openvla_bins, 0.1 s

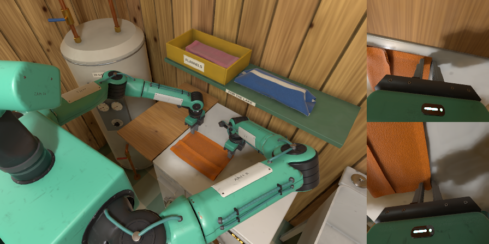R 237 158 1032, 0 69 72, 65 -55 53, 21. L 60 44 1139, 0 69 73, 65 -55 52, 21. Base. Camera 899, -3 -66 -75

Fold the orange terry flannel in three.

128 128 128 128 128 128 43 127 128 128 128 128 128 44 128 128 128
